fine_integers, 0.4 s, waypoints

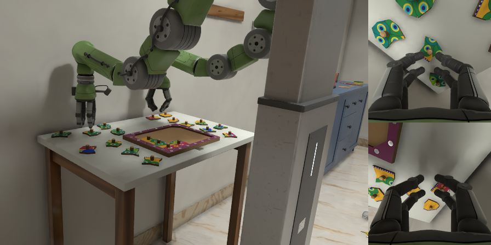R 562 -147 64, -1 0 -100, 89 46 -1, 20, tips 18 -18 146, 18 18 147, -18 18 147, -18 -18 147. L 588 200 43, 0 0 -100, -74 67 0, 21, tips 18 18 146, 18 -19 147, -18 -18 147, -18 18 147. Base. Camera -398 803 363, 62 -74 -26, -75 -66 7
56215,-14738,6436,-16264,-26783,44,2007,1842,-1823,14634,1842,1783,14650,-1842,1758,14683,-1842,-1755,14654,58817,20020,4294,12712,-28699,-28,2112,1842,1840,14622,1842,-1872,14703,-1842,-1780,14652,-1842,1793,14653,0,0,0

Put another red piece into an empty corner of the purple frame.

61937,-18244,4577,-18321,-25540,-87,2029,1842,-1832,14633,1842,1793,14646,-1842,1747,14687,-1842,-1744,14666,58842,20016,4292,12709,-28693,-27,2169,1842,1804,14672,1842,-1942,14671,-1842,-1727,14614,-1842,1741,14615,-9,0,0
